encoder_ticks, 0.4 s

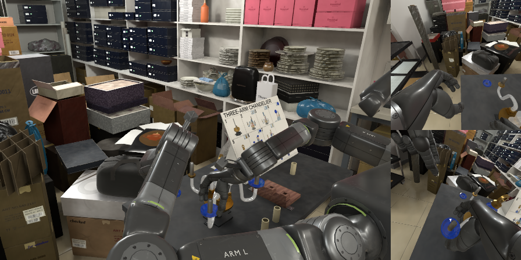R joints 108 -10 -91 94 58 -84 112, 420 221 145, 2 27 -96, 100 1 2, 65, tips 15 6 125, 24 86 125, 7 86 125, -10 40 63, -21 39 57. L joints 145 81 -117 122 75 -68 88, 486 337 244, 28 -42 -86, -83 -56 0, 35, tips 14 -22 124, 24 -72 125, 6 -72 125, -10 -40 66, -22 -39 60. Torso joints 198. Base. Camera -192 635 666, 81 -47 -36, -50 -87 1
3272,1936,1012,3122,2710,1096,3324,65,15,6,125,24,86,125,7,86,125,-10,40,63,-21,39,57,3699,2975,717,3436,2903,1275,3044,35,14,-22,124,24,-72,125,6,-72,125,-10,-40,66,-22,-39,60,198,0,0,2048

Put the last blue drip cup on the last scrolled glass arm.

3309,2068,1065,3252,2757,1077,3317,65,15,6,125,24,86,125,7,87,126,-10,40,65,-21,39,59,3565,2820,682,3272,2956,1480,2889,71,15,-4,124,24,-90,125,6,-90,126,-10,-40,66,-21,-39,60,198,0,0,2048
